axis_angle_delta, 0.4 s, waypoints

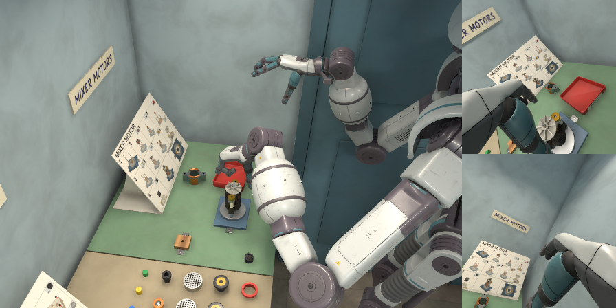R 628 -8 423, 54 21 -81, 82 9 57, 119, tips 21 -14 152, 30 130 154, 6 130 154. L 622 242 182, 0 0 -100, -100 -1 0, 82, tips 21 11 153, 24 -127 154, 8 -56 102. Base. Camera 86 1158 1156, 40 -66 -63, -85 -52 1

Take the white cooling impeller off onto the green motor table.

right position: 0.0 0.0 0.0; thumb: 0.0 0.0 0.0; index: 0.0 0.0 0.0; middle: 0.0 0.0 0.0
left position: 0.0 0.0 -0.2; gripper: 8.2; thumb: 0.0 0.1 0.0; index: -0.3 0.0 -0.1; middle: 0.1 0.1 -0.9
base: 0.0 0.0 0.0
